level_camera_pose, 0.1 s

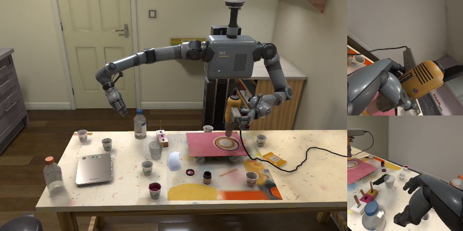R -265 709 1365, 42 90 8, 18 0 -98, 70, tips 17 3 123, 27 90 124, 6 90 125, -13 40 66. L 305 668 1233, -100 -6 0, 1 -9 100, 69, tips 17 -2 124, 28 -99 126, 6 -75 124, -14 -42 57. Base. Camera 1683, 1 48 88, 100 -1 0
R434677591542590508518500402070t500500500i500500500m500500500r500500500 L576667558400494500501491600069t500500500i500500500m500500500r500500500 B500500500

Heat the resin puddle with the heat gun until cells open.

L577667558400494501501491600054t502469498i500512503m500514496r500501500
